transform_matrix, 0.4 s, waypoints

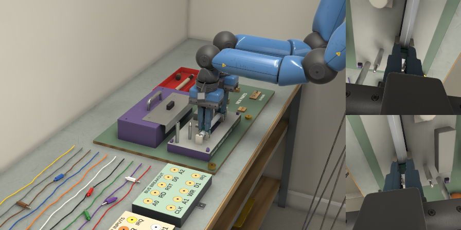R 477 -161 93, 0 0 -100, 87 -50 0, 11. L 546 -39 93, 0 0 -100, -87 49 0, 11. Base. Camera 788 1435 873, -9 -89 -45, -100 8 2
right matrix: 0.500 0.866 -0.001 0.477 0.866 -0.500 0.000 -0.161 0.000 -0.001 -1.000 0.093; gripper: 0.011
left matrix: -0.494 -0.869 0.001 0.546 -0.869 0.494 0.000 -0.039 -0.001 0.000 -1.000 0.093; gripper: 0.011
base: 0.000 0.000 0.000

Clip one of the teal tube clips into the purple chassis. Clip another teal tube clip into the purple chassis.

right matrix: 0.500 0.866 -0.003 0.476 0.866 -0.500 0.000 -0.161 -0.002 -0.002 -1.000 0.094; gripper: 0.026
left matrix: -0.494 -0.869 -0.002 0.545 -0.869 0.494 0.000 -0.039 0.001 0.001 -1.000 0.094; gripper: 0.026
